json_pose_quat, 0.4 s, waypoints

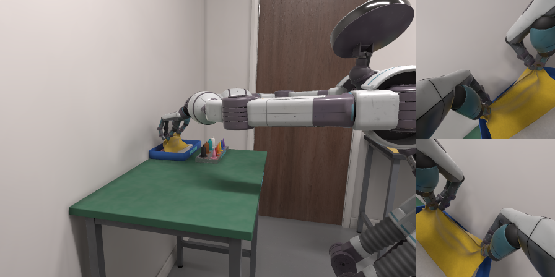R 1002 -419 111, 31 0 -95, 94 17 30, 0, tips 19 45 154, 27 57 153, 6 61 155. L 999 -238 110, 31 0 -95, -94 17 -31, 0, tips 22 -50 154, 32 -66 156, 6 -63 154. Base. Camera 428 1098 413, 24 -95 -21, -97 -25 0
{"right": {"position": [1.002, -0.419, 0.111], "rotation": [0.118, 0.635, 0.757, 0.102], "gripper": 0.000, "thumb": [0.019, 0.045, 0.154], "index": [0.027, 0.057, 0.153], "middle": [0.006, 0.061, 0.155]}, "left": {"position": [0.999, -0.238, 0.110], "rotation": [0.121, -0.636, 0.755, -0.101], "gripper": 0.000, "thumb": [0.022, -0.050, 0.154], "index": [0.032, -0.066, 0.156], "middle": [0.006, -0.063, 0.154]}, "base": [0.000, 0.000, 0.000]}

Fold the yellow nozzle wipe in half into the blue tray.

{"right": {"position": [0.985, -0.420, 0.144], "rotation": [0.090, 0.638, 0.760, 0.081], "thumb": [0.024, 0.074, 0.144], "index": [0.029, 0.044, 0.147], "middle": [0.007, 0.053, 0.151]}, "left": {"position": [0.982, -0.238, 0.143], "rotation": [0.094, -0.639, 0.759, -0.079], "thumb": [0.024, -0.077, 0.143], "index": [0.029, -0.046, 0.147], "middle": [0.006, -0.056, 0.150]}}
